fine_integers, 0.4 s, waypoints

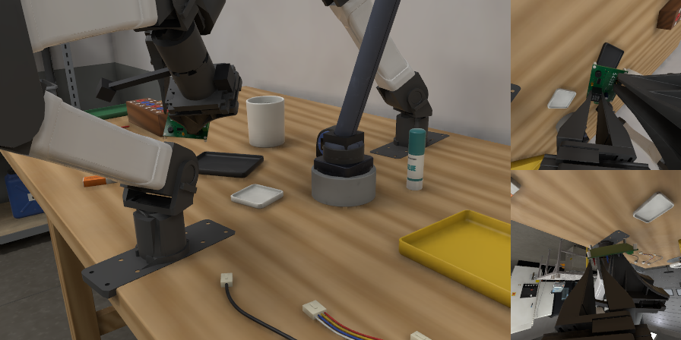R 216 162 145, -41 53 -75, -71 -70 -11, 15. L 176 154 121, 31 -55 -78, 47 -62 63, 14. Camera -465 604 319, 70 -63 -34, -68 -73 -5
21638,16219,14543,-24497,9725,8632,1501,17608,15444,12105,23520,7480,1757,1446

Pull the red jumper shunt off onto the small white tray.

21658,16202,14545,-24440,9783,8522,0,17608,15443,12108,23518,7485,1753,446
